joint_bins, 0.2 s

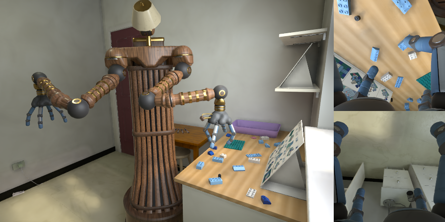R joints 17 65 75 124 -75 -115 -144, 230 -702 286, 0 0 -100, 98 17 0, 195, tips 0 -110 179, 109 0 179, 0 109 179, -109 0 179. L joints -46 69 99 130 -69 -97 -29, 480 374 172, -1 0 -100, -57 -82 1, 84, tips 0 52 179, 146 0 158, 0 -52 179, -146 0 158. Torso joints 368. Base. Camera 1487 -11 566, -98 8 -20, 9 100 -4

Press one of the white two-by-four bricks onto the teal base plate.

128 128 128 128 128 128 128 255 128 128 128 128 128 128 128 128 128 128 128 128 150 120 131 118 137 129 115 111 128 128 128 128 128 128 128 128 128 128 128 128 128 128 128 128
